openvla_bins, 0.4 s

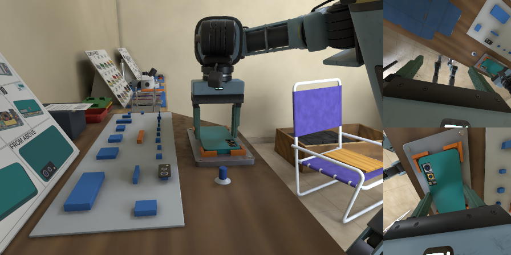R 56 12 624, 1 96 29, -100 3 -9, 75. L 93 -126 207, 1 96 30, -35 -27 90, 110. Base. Camera 226, -1 -96 -30

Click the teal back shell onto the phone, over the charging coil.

128 124 127 128 128 127 209 128 128 128 128 128 128 255 128 128 128
